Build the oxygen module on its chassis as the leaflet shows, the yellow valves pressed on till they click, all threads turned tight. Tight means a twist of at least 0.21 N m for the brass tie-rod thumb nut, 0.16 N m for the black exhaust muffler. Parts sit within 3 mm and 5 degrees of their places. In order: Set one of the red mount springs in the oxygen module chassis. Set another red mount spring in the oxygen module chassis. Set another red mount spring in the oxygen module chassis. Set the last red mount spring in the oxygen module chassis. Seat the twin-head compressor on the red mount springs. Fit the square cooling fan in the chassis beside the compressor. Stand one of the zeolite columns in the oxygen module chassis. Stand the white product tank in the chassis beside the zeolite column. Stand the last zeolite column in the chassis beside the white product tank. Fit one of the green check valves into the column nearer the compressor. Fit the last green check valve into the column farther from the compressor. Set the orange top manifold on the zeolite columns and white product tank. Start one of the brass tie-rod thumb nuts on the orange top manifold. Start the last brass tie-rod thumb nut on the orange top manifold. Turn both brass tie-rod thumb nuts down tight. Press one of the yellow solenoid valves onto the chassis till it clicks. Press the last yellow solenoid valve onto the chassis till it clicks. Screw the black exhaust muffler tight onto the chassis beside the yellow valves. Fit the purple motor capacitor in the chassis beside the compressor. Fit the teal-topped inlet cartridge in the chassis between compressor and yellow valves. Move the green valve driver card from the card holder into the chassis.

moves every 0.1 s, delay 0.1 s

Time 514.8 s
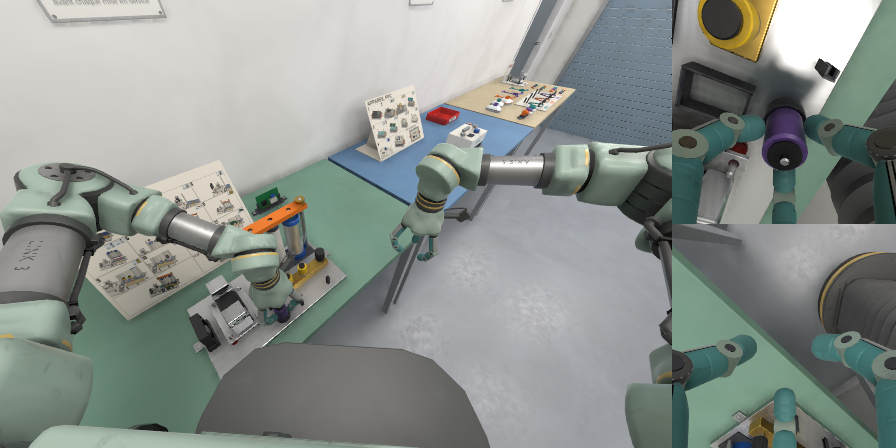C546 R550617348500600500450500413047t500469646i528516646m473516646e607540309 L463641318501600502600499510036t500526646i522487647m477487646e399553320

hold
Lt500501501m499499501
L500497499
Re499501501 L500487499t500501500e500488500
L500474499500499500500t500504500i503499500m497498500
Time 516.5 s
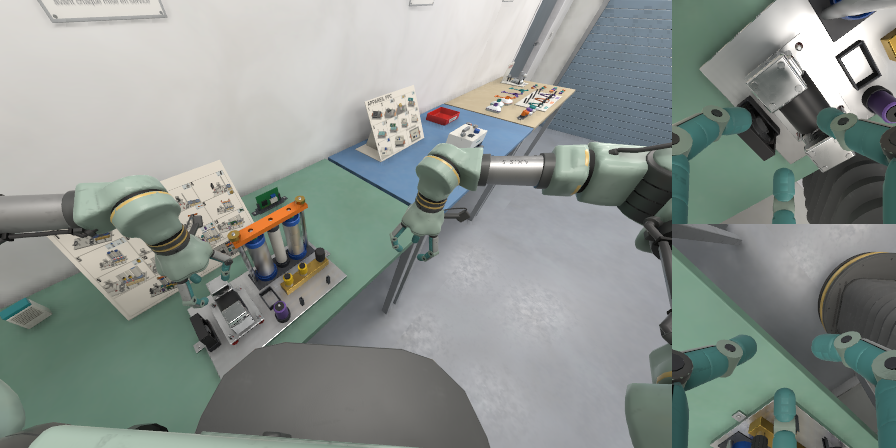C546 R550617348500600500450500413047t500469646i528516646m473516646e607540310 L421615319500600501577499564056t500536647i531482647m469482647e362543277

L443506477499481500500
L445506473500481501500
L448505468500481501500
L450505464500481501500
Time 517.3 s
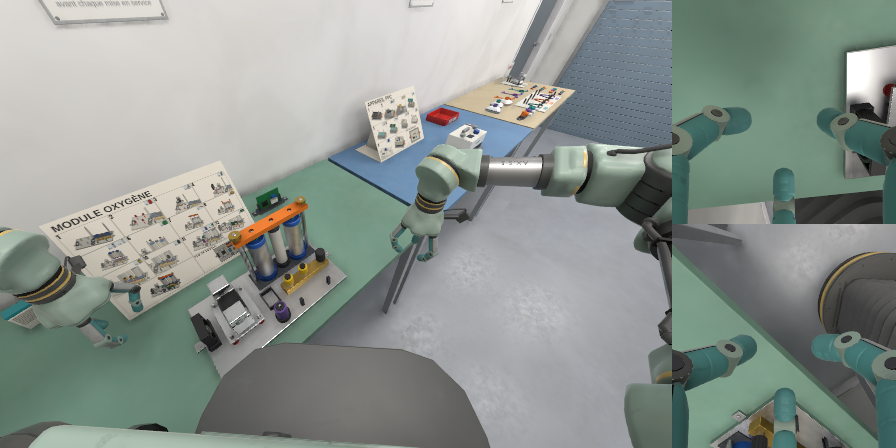C546 R550617348500600500450500414047t500469646i528516646m473516646e607540310 L381621298501600500537500593056t500536647i531482647m469482647e356564229

L482518485500490500500
L493508494
L500501498500499501500
hold
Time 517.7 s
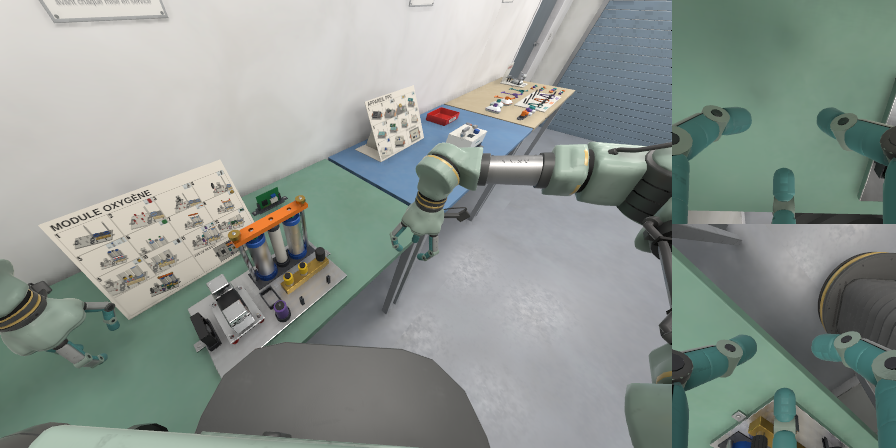C546 R550616349500600500450500414047t500469646i528516646m473516646e607540310 L374627293501600500525500597056t500536647i531482647m469482647e357566224

L502498499
hold
R501504498e499508501 L501503499e500506502
R501512499e499516501 L501512499e500514502
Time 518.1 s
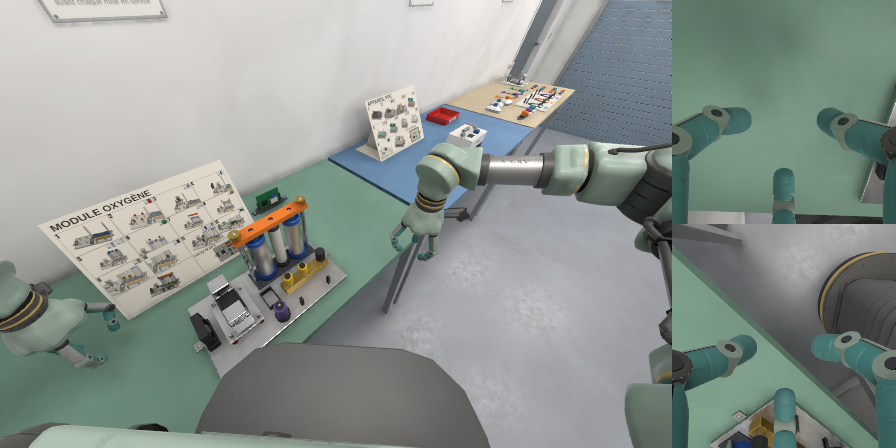C546 R550617348500600500450500413047t500469646i528516646m473516646e607540310 L374627292500600500525500597056t500536647i531482647m469482647e357566224

R501522499e499524501 L501521499e500520502
R501525499e499526501 L501525499e499522502
R501523499e499525501 L501522499e499523502
R501516499e499520500 L501516499e499522502
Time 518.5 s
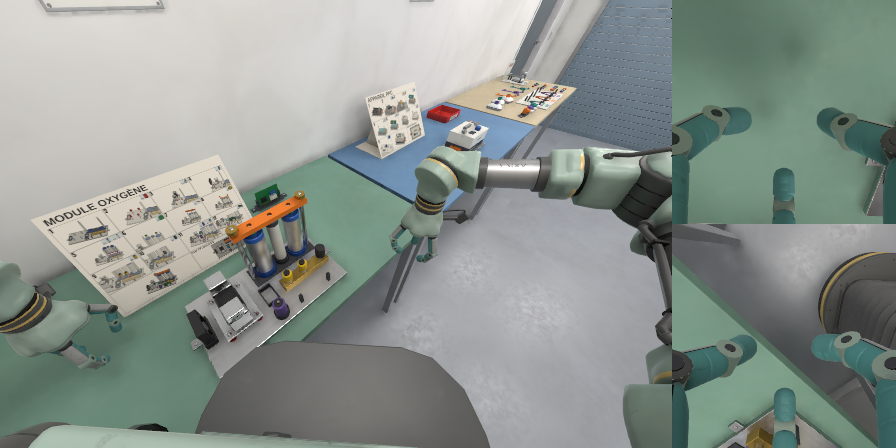C546 R550618348500600500450500414047t500469646i528516646m473516646e607543310 L375629292500600500525500597056t500536647i531482647m469482647e357567224

hold
hold
hold
R501500498
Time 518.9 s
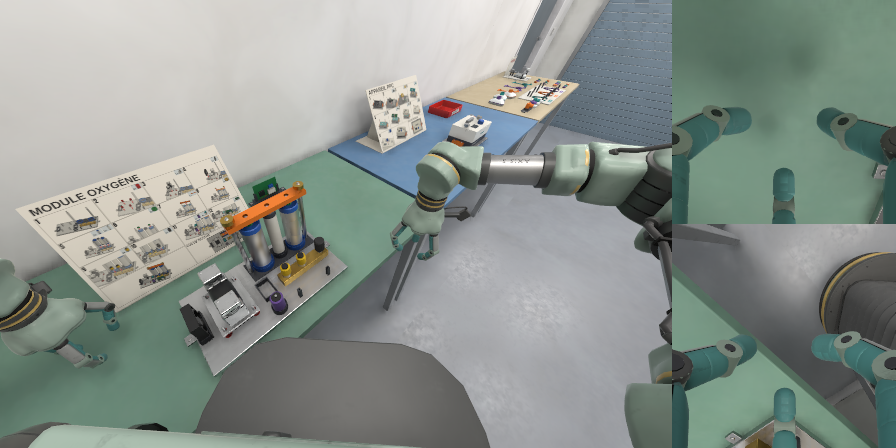C546 R550616348500600500450500413047t500469646i528516646m473516646e607540310 L375626292500600500525500597056t500536647i531482647m469482647e357566224

hold
hold
B500501498
B497504487
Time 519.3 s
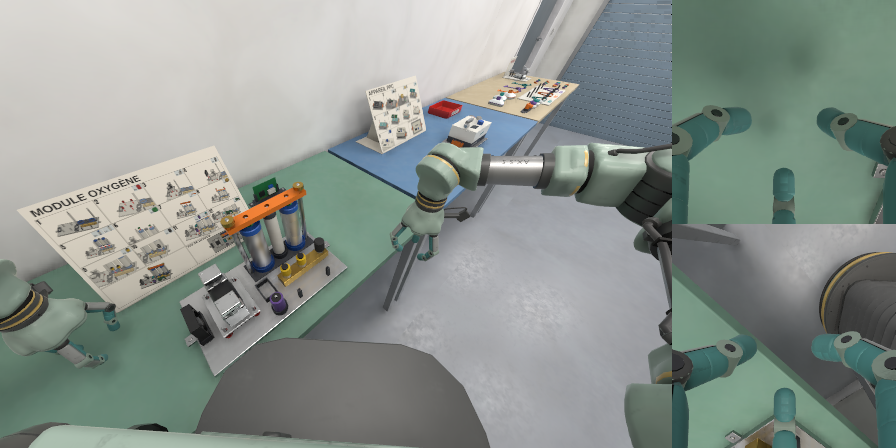C546 R550616348500600500450500413047t500469646i528516646m473516646e607540310 L375627292500600500525500597056t500536647i531482647m469482647e357566225

B493508469
B489513452
B487516443
B486516442
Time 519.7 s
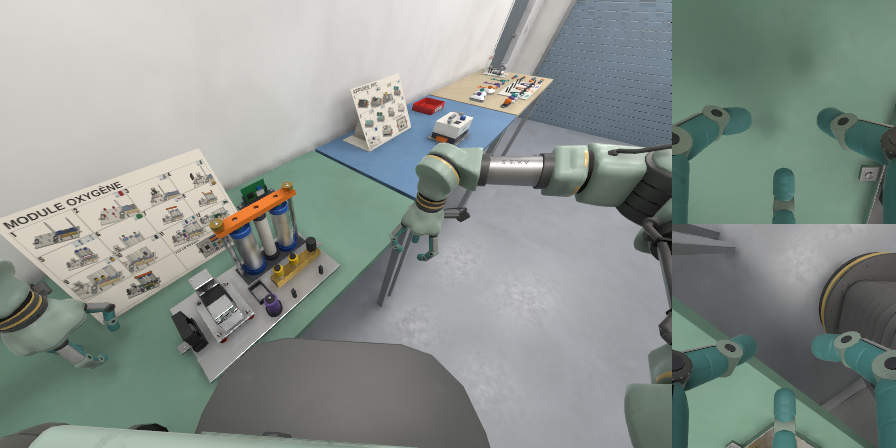C546 R550617348500600500450500413047t500469646i528516646m473516646e607540306 L374626292500600500525500597056t500536647i531482647m469482647e356566226

B488514448
B492510462
B496505480
L502498501500500500500 B498503488
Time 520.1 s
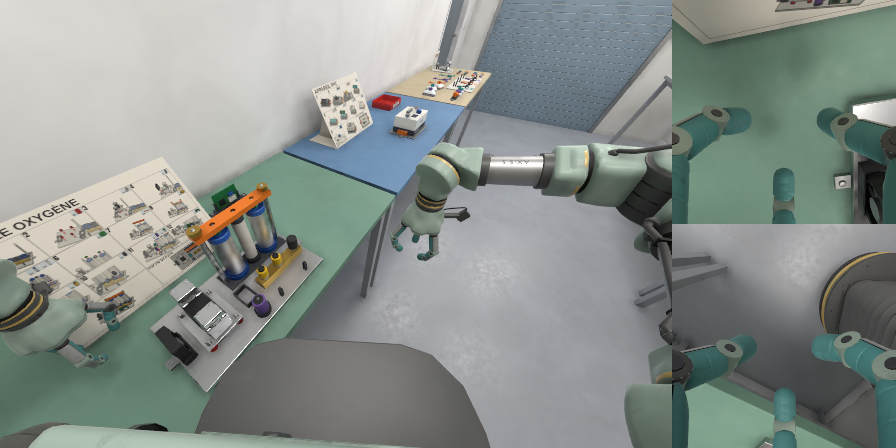C546 R551616349500600501450501413047t500469646i528516646m473516646e608541311 L375627293500600500525500597056t500536647i531482647m469482647e358566226

L502498500 B496507479
B492513461
B488518447
B486521441
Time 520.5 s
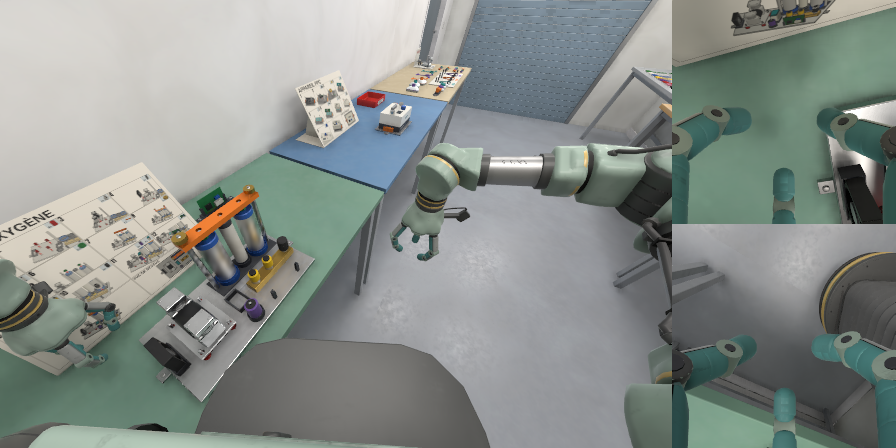C546 R550617348500600500450500414047t500469646i528516646m473516646e607540306 L374626292500600499525501597056t500536647i531482647m469482647e355566225

B487520443
B490516452
B493511468
B497505486
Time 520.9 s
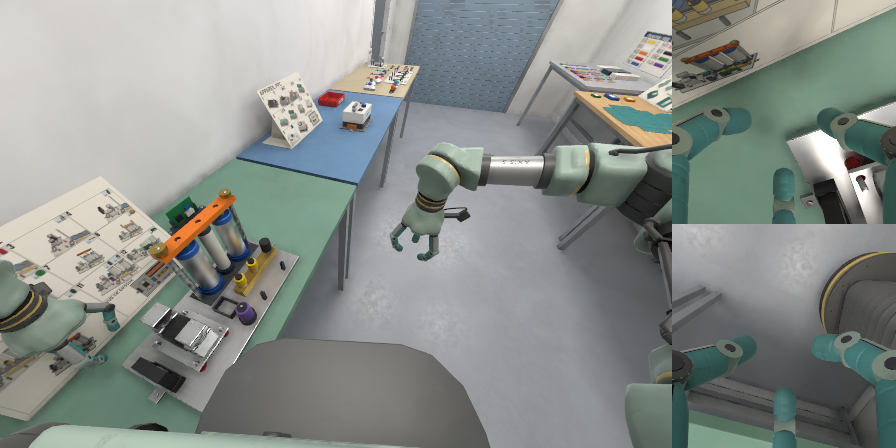C546 R551616349500600501450501413047t500469646i528516646m473516646e608541310 L375627293500600500525500597056t500536647i531482647m469482647e358566227

hold
hold
hold
hold
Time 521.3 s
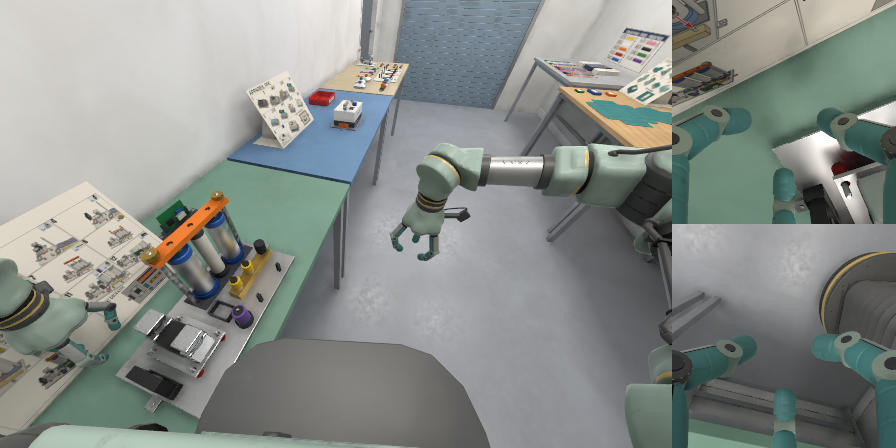C546 R550617348500600500450500414047t500469646i528516646m473516646e607541310 L375627292500600500525501597056t500536647i531482647m469482647e357566224

hold
hold
hold
hold
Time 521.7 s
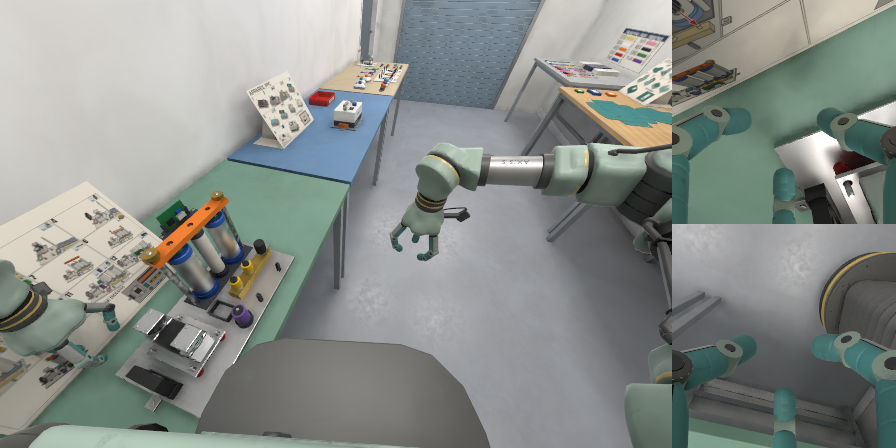C546 R550616348500600500450500413047t500469646i528516646m473516646e607540310 L375627293500600500525500597056t500536647i531482647m469482647e358566224

hold
R501499499
hold
L501493494
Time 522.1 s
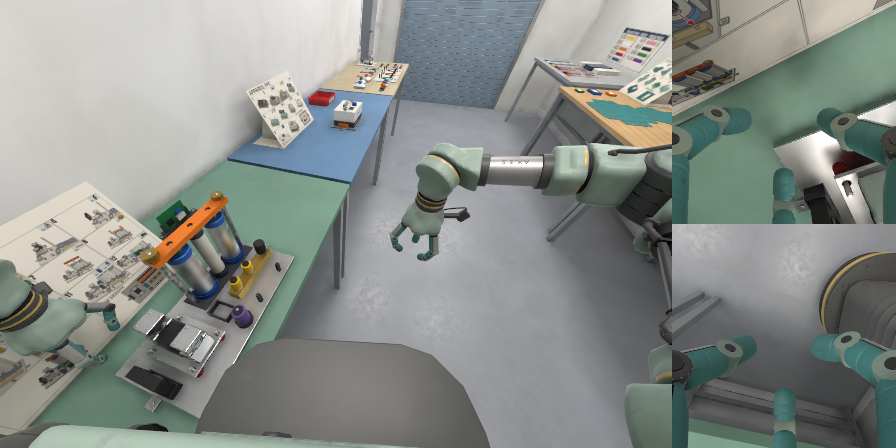C546 R550616348500600500450500413047t500469646i528516646m473516646e607541310 L374627293500600500525500597056t500536647i531482647m469482647e357566224

L501484486
L502480471500499500500
L503483454e513502455
L502489441500499500500e521504442
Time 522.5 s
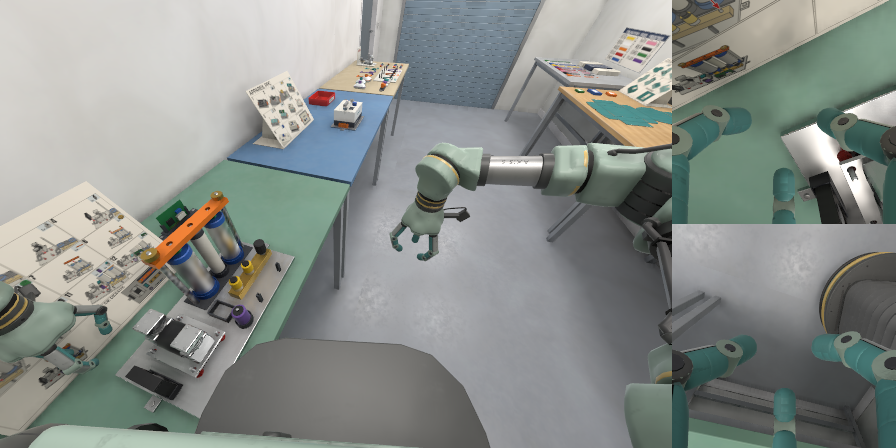C546 R550617348500600500450500413047t500469646i528516646m473516646e607541310 L375622286500600500524500597056t500536647i531482647m469482647e360566214

L501494436500499500500e528502436
L495497436e534499436
L486498439499499500500e537495439
L473498445
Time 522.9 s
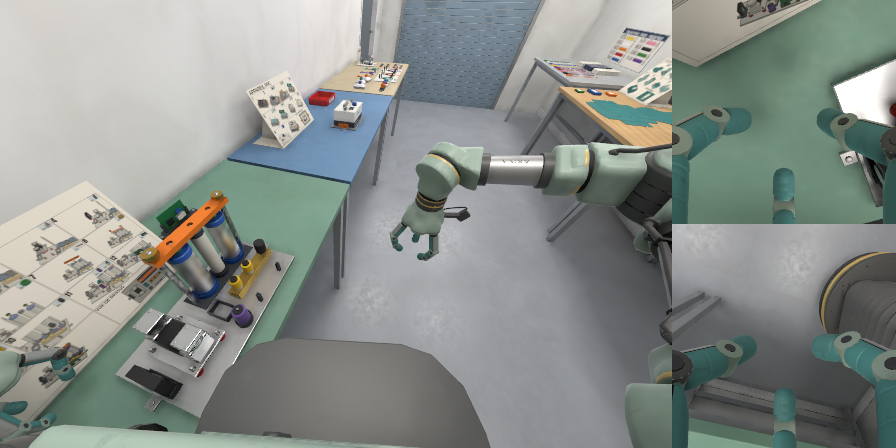C546 R550616349500600500450500414047t500469646i528516646m473516646e607540311 L374620263500600500523500597056t500536647i531482647m469482647e372566190

L460498453499499500500
L449498463500499500500e516486479
L443497473500498501500e505491493
L440498479e496492503
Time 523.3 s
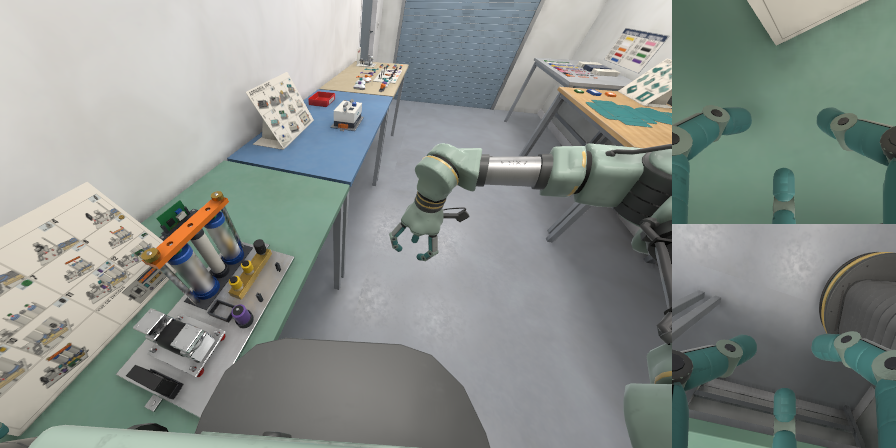C546 R550617349500600500450500413047t500469646i528516646m473516646e607541311 L358620247501600500522500598056t500536647i531482647m469482647e380562180

L438497483500499501500e489491511
L438498484500499500500e485492516
L438497485
L439497485500499501500
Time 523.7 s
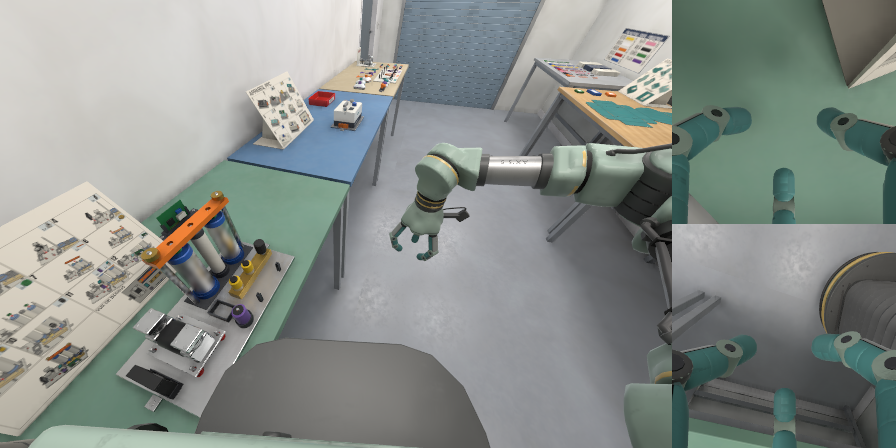C546 R550617349500600500450500413047t500469646i528516646m473516646e607541311 L335619240501600500520500598056t500536647i531482647m469482647e375558185

L438497485e480494527
L439497485500498501500e479495531
L440497485e475496539
L446499486
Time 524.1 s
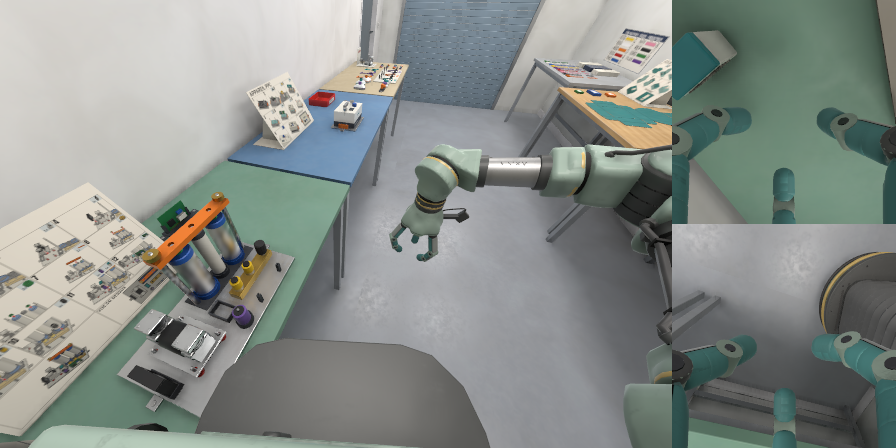C546 R550617349500600500450500413047t500469646i528516646m473516646e607541311 L311619235501600501519499598056t500536647i531482647m469482647e367556196

L455497489
L470498492
L485498495
hold
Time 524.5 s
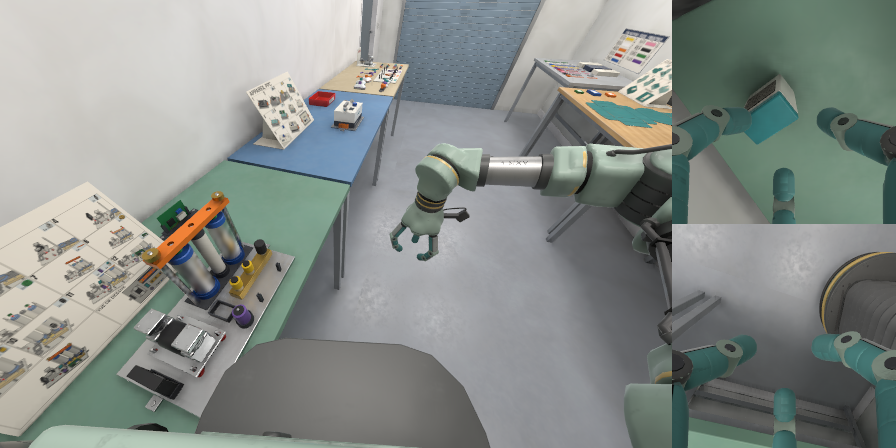C546 R550617349500600500450500413047t500469646i528516646m473516646e608541310 L296619231501600500518499598056t500536647i531482647m469482647e362555208

L501498498500499501500
hold
hold
hold
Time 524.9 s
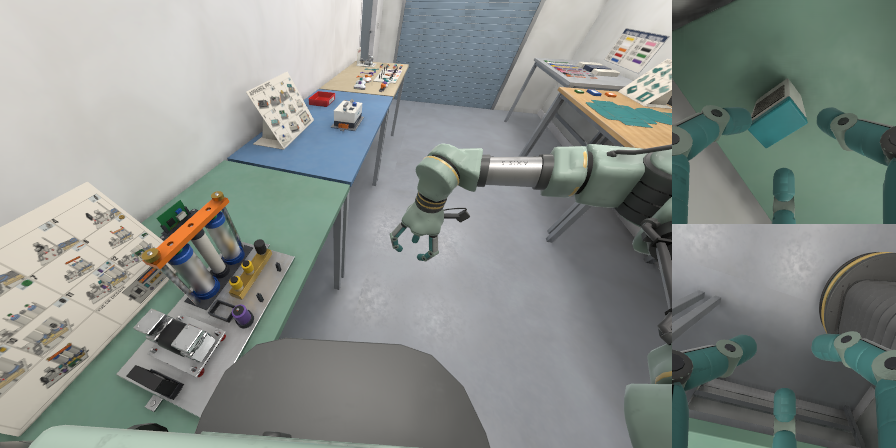C546 R550617349500600500450500414047t500469646i528516646m473516646e607541311 L295619231500600500518500598056t500536647i531482647m469482647e361555208

L501505499500494500500
L501511498499489500500
L501518498
L501521498500496501500t500495500i496502500m504502500
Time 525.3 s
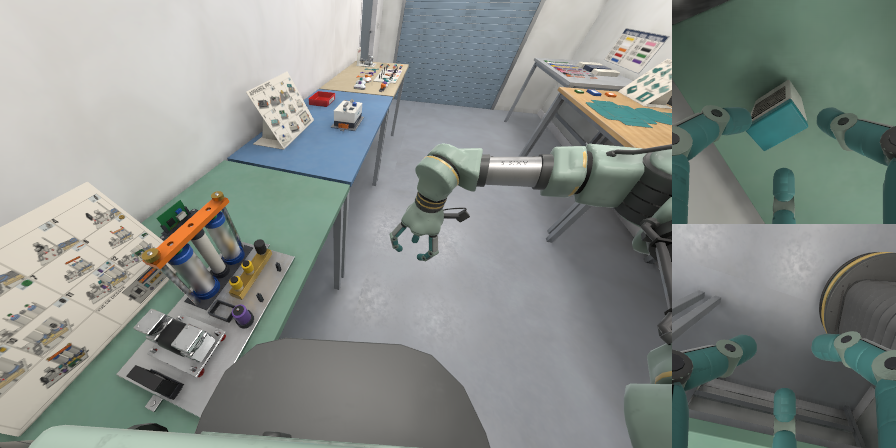C546 R550617349500600500450500413047t500469646i528516646m473516646e607541310 L295622231500600500509500600056t500536647i531482647m469482647e361557208

L501519499i495503500m505503500
L501513499t500495500i495503500
L501505499500500500500t500495500i495503500m505503500
Lt500495500i495503500m505503500
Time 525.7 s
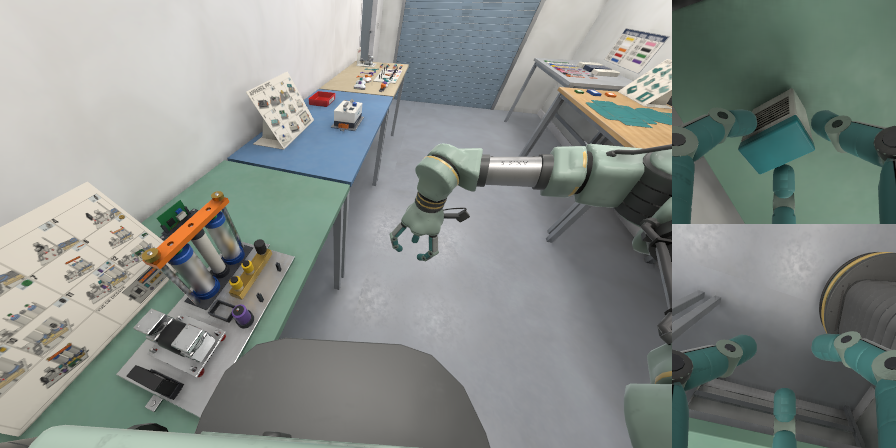C546 R550617349500600500450500413047t500469646i528516646m473516646e607541310 L295629231500600500508500600045t500530647i526485647m473484647e362560208

Lt500495500i495503500m505503500
Lt500495500i495503500m505503500
Lt500495500i495503500m505503500
Lt500496499i494503498m505503498
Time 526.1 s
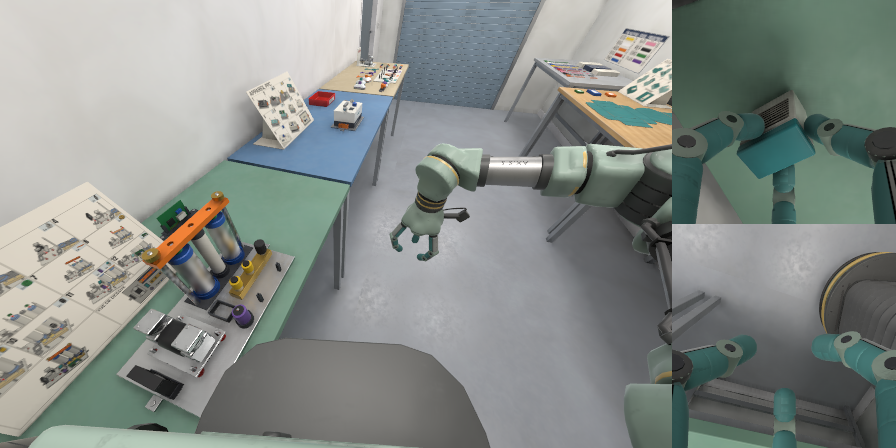C546 R550617349500600500450500414047t500469646i528516646m473516646e607541310 L295629231500600500508500600034t500525647i521488648m478487647e362560209

Lt500488495i484509492m515509492
Lt500480490i475514485m524514485
Lt500479489i473515483m527515484
hold
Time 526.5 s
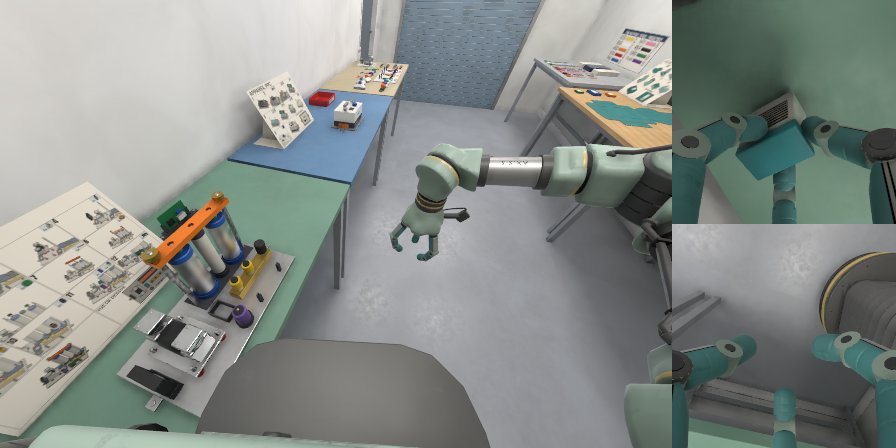C546 R550617349500600500450500414047t500469646i528516646m473516646e607541310 L295629231500600500508500600029t500522646i520489646m480489646e362560209

Lm526514485
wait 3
L502498499
hold
hold
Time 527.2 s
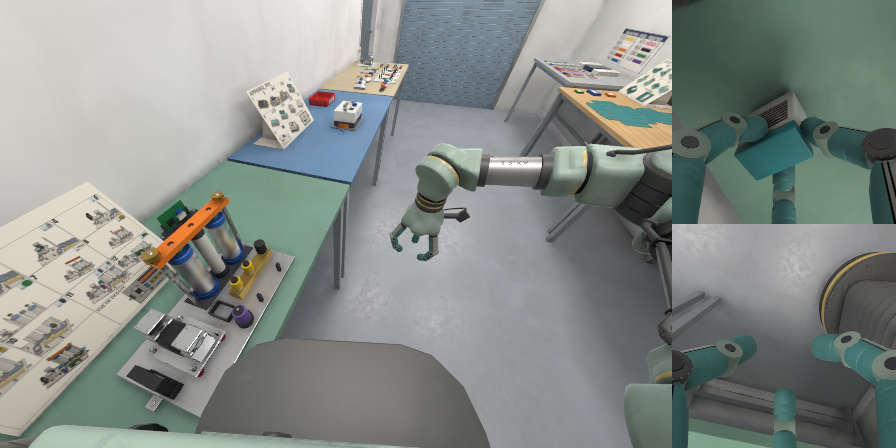C546 R550617349500600500450500413047t500469646i528516646m473516646e607541310 L295629231500600500508500600029t500522646i520489646m480488646e362560208

hold
L502488499500501500500e500497499
L506477500500503500500e502492493
L519470501500507500500
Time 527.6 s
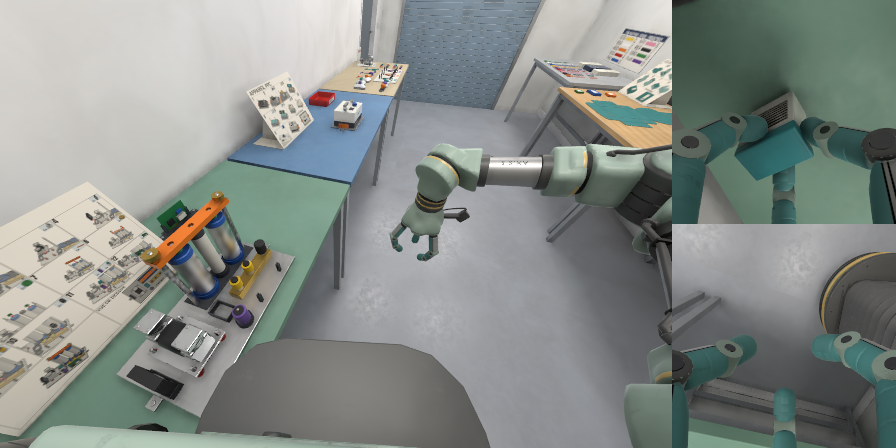C546 R550617349500600500450500413047t500469646i528516646m473516646e607541310 L296626231500600500508500600029t500522646i520489646m480488646e362559207

L535469504500511500500
L549472505500514500500
L557477507500516500500e523488460
L560481509501516499500e524492465
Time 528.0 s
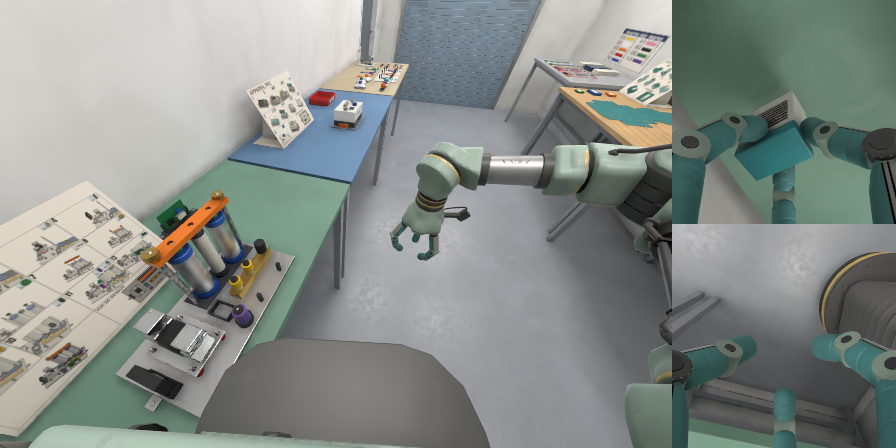C546 R550616349500600500450500413047t500469646i528516646m473516646e607540310 L309616233499600499523501597029t500522646i520489646m480488646e370552193

L560483512501516499500e521493471
L560484516500516499500e518492477
L559483519500517499500e514492483
L557483523500517499500e508492491
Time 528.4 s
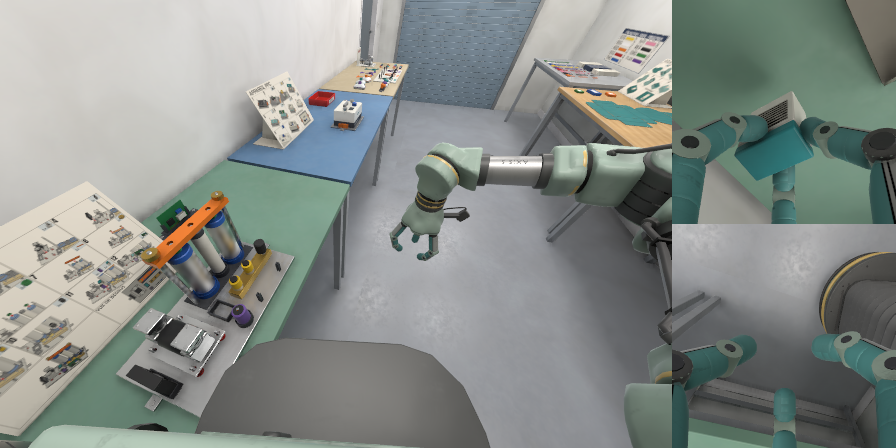C546 R550617349500600500450500413047t500469646i528516646m473516646e607541311 L331610238499600499543501590029t500522646i520489646m480488646e377550183

L555483527500516499500e502493498
L553483532500516499500e495494506
L550482534501516499500e490494513
L548483536501517499500e485496519
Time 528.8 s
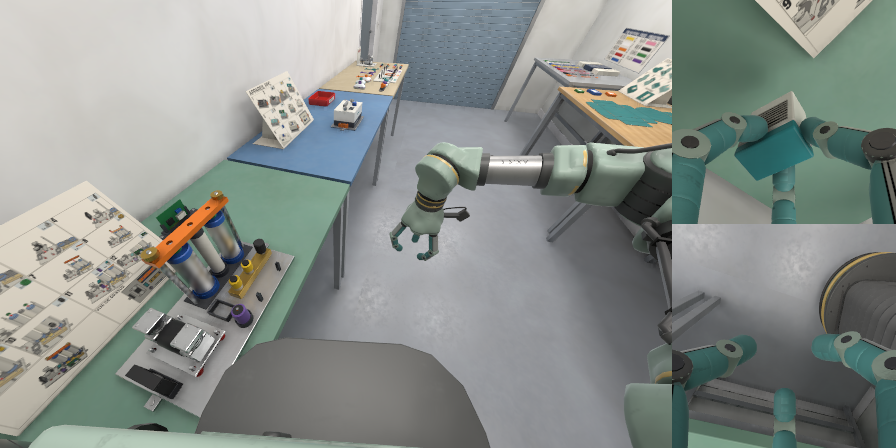C546 R550616349500600500450500414047t500469646i528516646m473516646e607540311 L351603248499600499561501579029t500522646i520489646m480488646e376547184

L548483538500517499500e479498527
L548482539500516499500t500482491i473514483m526513484
L547482539500516499500
L547483538500516499500
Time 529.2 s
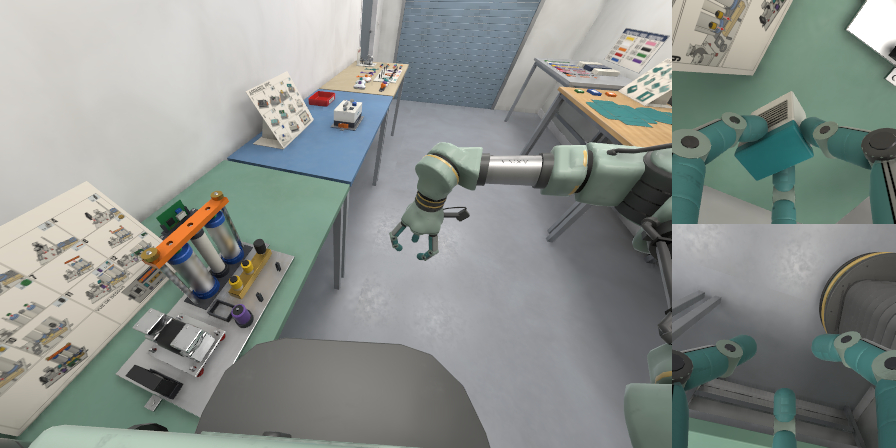C546 R550617349500600500450500413047t500469646i528516646m473516646e607541311 L369597263499600499576501564029t500522646i520489646m480488646e368546195

L547483538500516499500e472501556
L547482538501516499500e474503564
L547482538501516499500e476506572
L547482538500517500500
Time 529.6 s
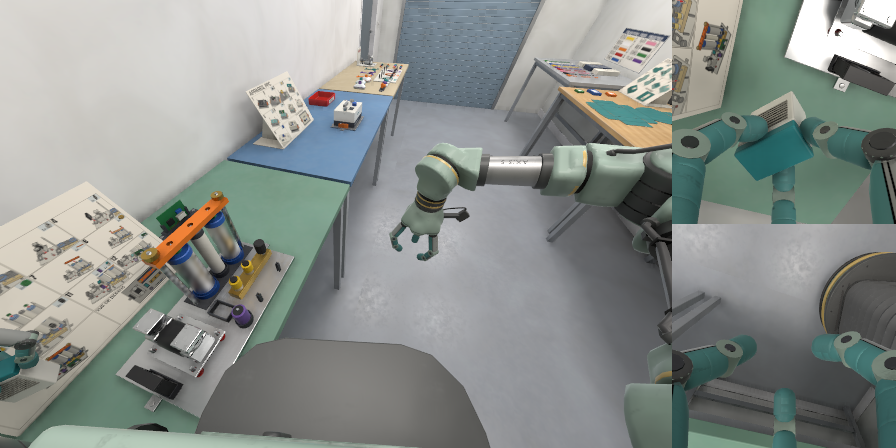C546 R550616349500600500450500414047t500469646i528516646m473516646e607541310 L386591278500600500588501547029t500522646i520489646m480488646e358546218

L547482538500517500500
L547483538500516500500
L547483538500516499500
L548484539500516499500e513509595
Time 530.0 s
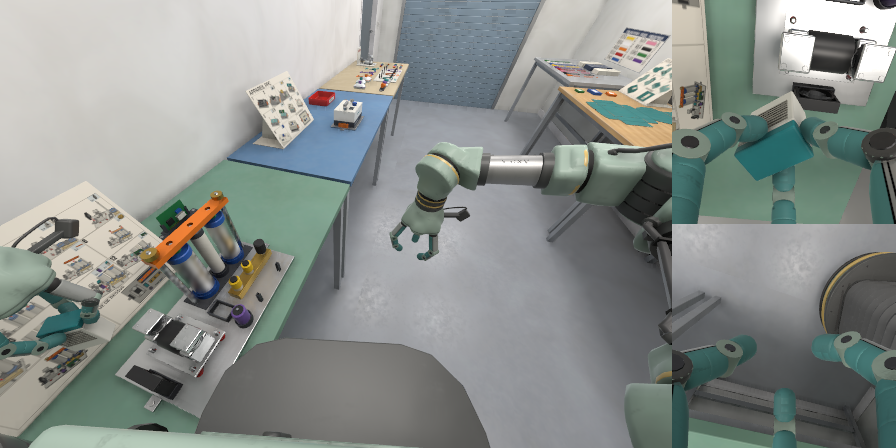C546 R550616348500600500450500413047t500469646i528516646m473516646e607540310 L403585292499600500596501527029t500522646i520489646m480488646e355548252

L548487539500517499500e521505590
L547497538501516500500
L545510535500516500500
L537529528500516500500
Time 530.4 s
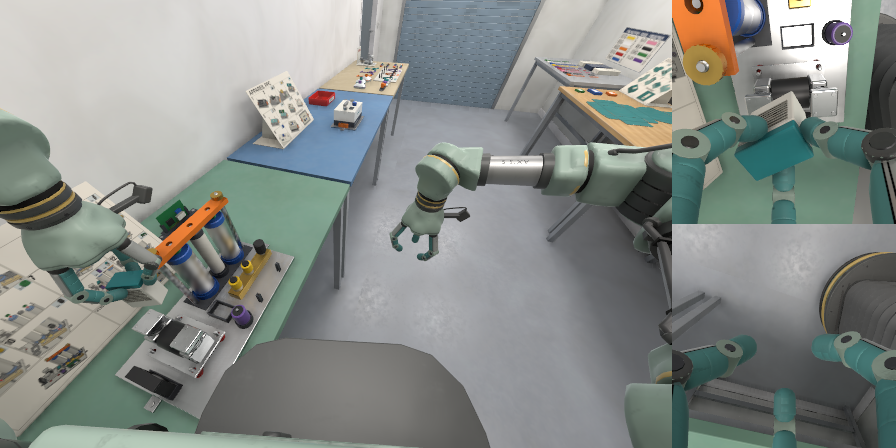C546 R550616348500600500450500413047t500469646i528516646m473516646e607540310 L420582307500600500600500506029t500522646i520489646m480488646e364551282

L526544520500517500500i472513483m526513485
L514555510501517499500
R500498498 L506558503501516499500
L502554499501514499500
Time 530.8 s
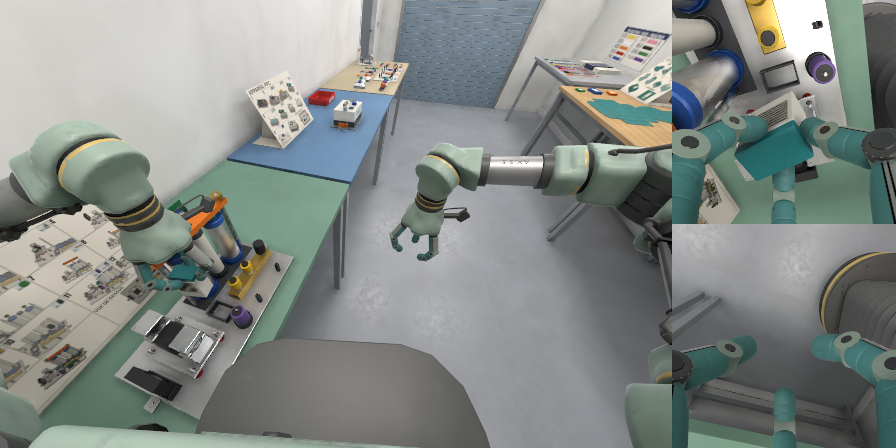C546 R550617348500600500450500413047t500469646i528516646m473516646e607540309 L429599314500600499599500484029t500522646i520489646m480488646e367560288

L501547499501512500500
L501536499501509500500
L500527499500506500500
L500514499500503500500
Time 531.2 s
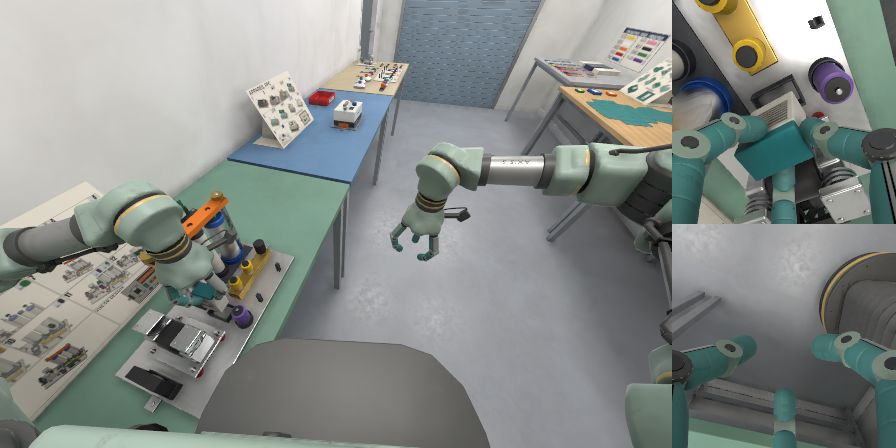C546 R550616348500600500450500414047t500469646i528516646m473516646e607540310 L430617315500600500595500470029t500522646i520489646m480488646e367567286

L500505499
hold
hold
L501500498502501500500
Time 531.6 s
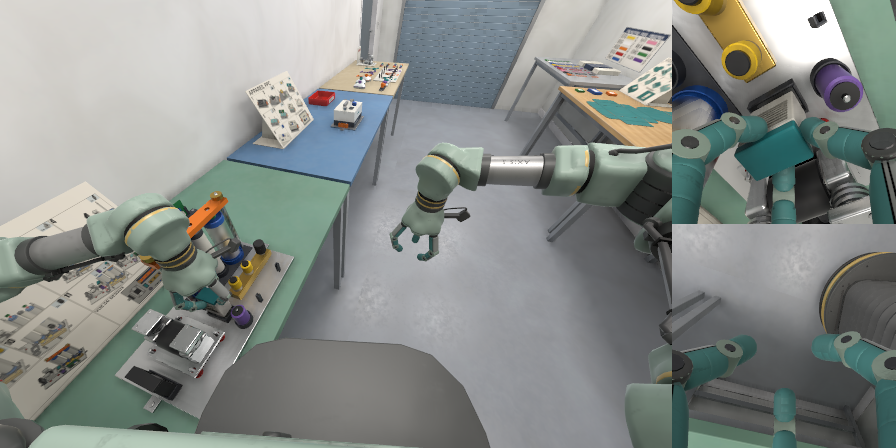C546 R550616348500600500450500413047t500469646i528516646m473516646e607540310 L430620315500600499595500468029t500522646i520489646m480488646e367567285

L501501498
L501502498502501501500
L501502499
L501503499
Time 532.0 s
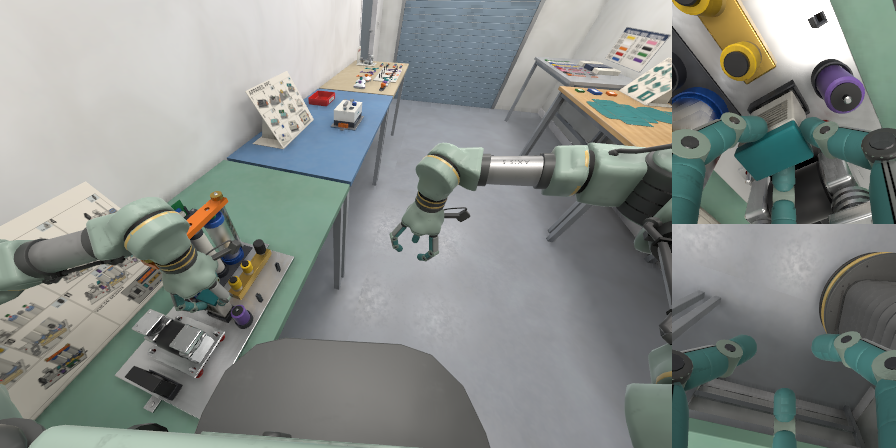C546 R550616348500600500450500413047t500469646i528516646m473516646e607540310 L430621314499600502594501467029t500522646i520489646m480488646e366568285

L501506499
L501511499
L500514499m527512485
L500510499
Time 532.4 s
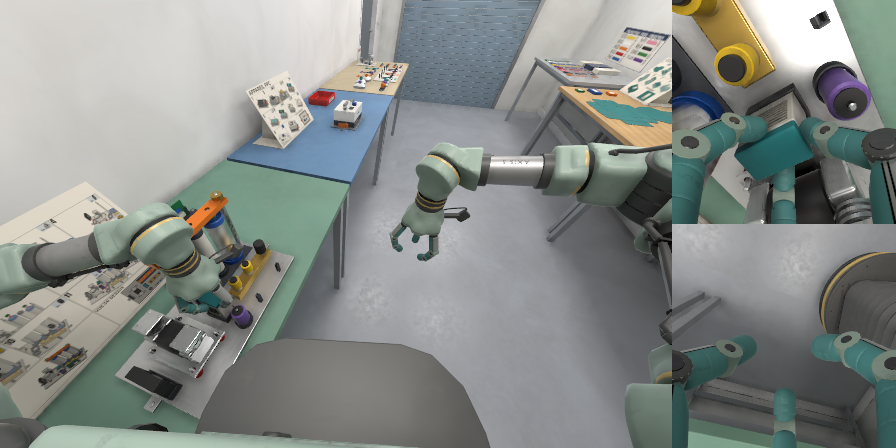C546 R550616348500600500450500413047t500469646i528516646m473516646e607540310 L430625314499600502594501467029t500522646i520489646m480488646e367570284

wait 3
Lt500491497i485507493m514507494
Lt500501500i499500500m501500500
Lt500501500i501499500m499499500
Lt500502500i502499500m498499500
Lt500503500i502499500m498499500
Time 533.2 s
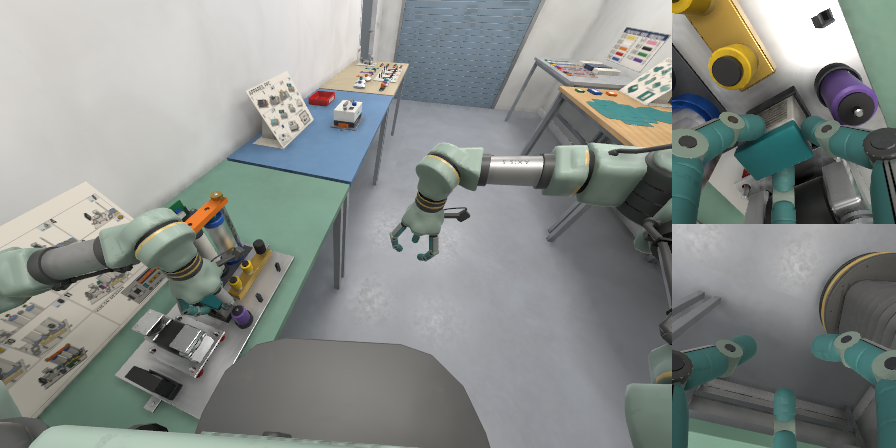C546 R550616348500600500450500413047t500469646i528516646m473516646e607540310 L430626315499600502594502467034t500524646i522487647m478487646e367570284

Lt500507500i506497500m495497500
Lm495497500
Lt500505500
hold
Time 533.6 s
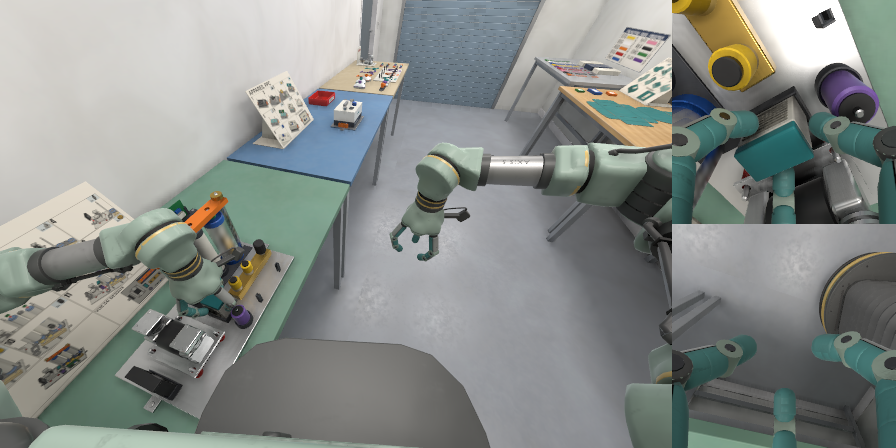C546 R550616348500600500450500413047t500469646i528516646m473516646e607540310 L430626314499600502594502467046t500531646i527485647m473484647e367570284

hold
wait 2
L501493499
L501482498
L501468499500502500500t500496501i495502500m504503500
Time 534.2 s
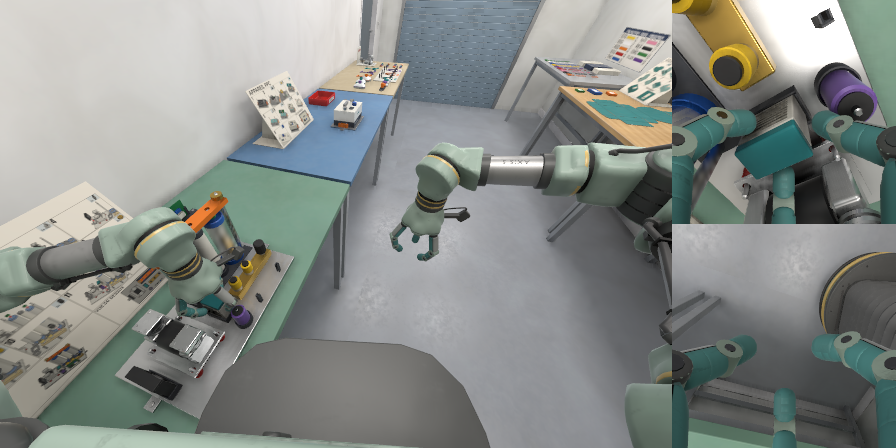C546 R550616348500600500450500413047t500469646i528516646m473516646e607540310 L430624314499600502594501467048t500532646i528484647m472484647e367569285

L501455498500504500500
L500446499500507500500t500496500i495503500m504503500
L500441499500509500500t500494500i495503500m504502500
L497440500499510500500t500497500i499501500m502501500
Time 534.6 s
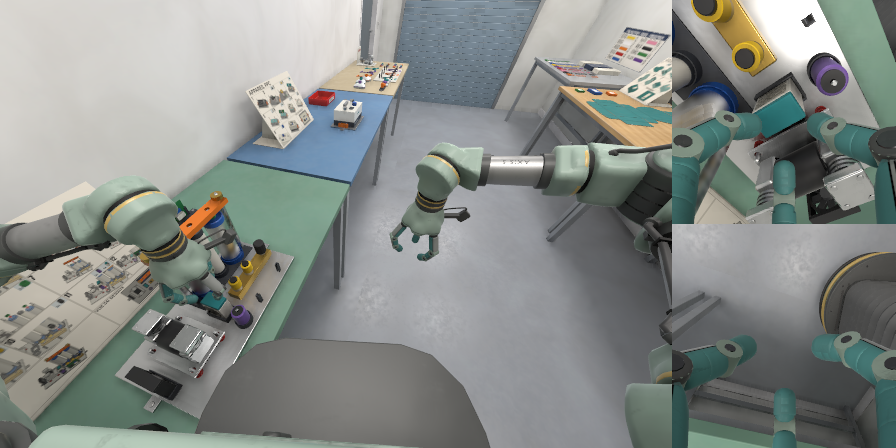C546 R550616348500600500450500413047t500469646i528516646m473516646e607540310 L430605314499600502592501460036t500526647i522487647m477487647e366560287

L492440502499510500500t500494498i493504497m507504497
L483444505499509500500t500498500i499501500m502501500
L473449508500509500500t500493498i492505497m507504497
L462458511500509500500t500487495i484509492m515508493
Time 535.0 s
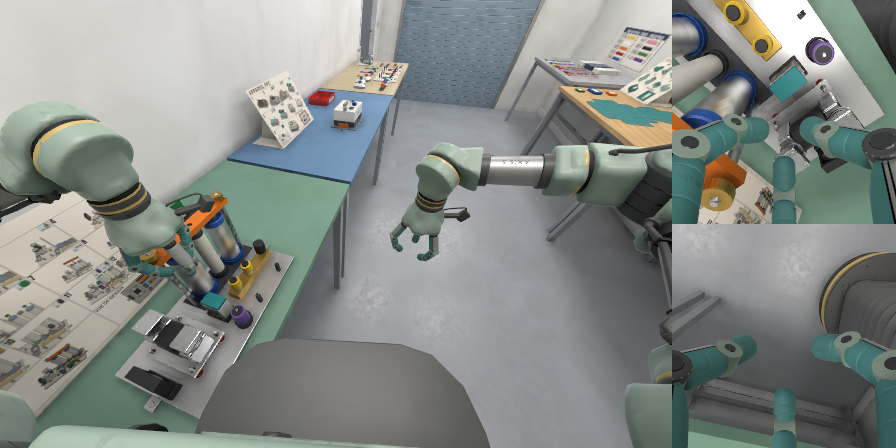C546 R550616348500600500450500413047t500469646i528516646m473516646e607540310 L424584316500600501586501449026t500521646i518490646m481489645e365548285

L454468514500510500500t500502501i502499501m499499501
L448479516500510500500
L445487518500510501500
L445495519500510501500m496498502
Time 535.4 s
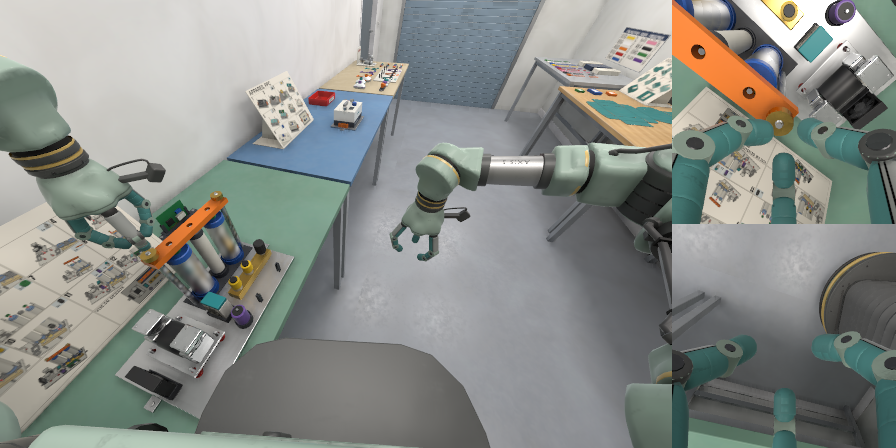C546 R550616348500600500450500413047t500469646i528516646m473516646e607540310 L405575323501600501579500439027t500522647i518490646m482489646e361544274

L445502519500510501500
L449513517500510501500
L454526515500510501500
L465539511500510501500
